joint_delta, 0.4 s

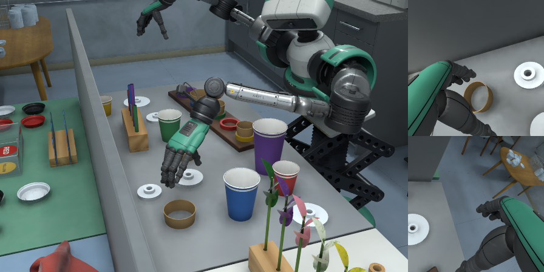R joints 142 59 -93 96 -108 106 -107, 580 -346 1032, -1 0 -100, 70 -71 0, 96, tips 15 -12 123, 21 106 124, 4 106 125, -13 107 122, -28 104 102. L joints 119 59 -89 86 64 -77 55, 676 374 885, -1 0 -100, -89 -46 1, 96, tips 15 11 123, 21 -103 125, 4 -104 126, -12 -105 122, -28 -104 103. Torso joints 103. Base. Camera 922 1284 1495, -28 -83 -48, -95 32 0

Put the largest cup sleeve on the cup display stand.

R500500500500500500500500t500500500 L476488473387504577453500t500500500i500498500m500501500r500500500l500500500 B500500500
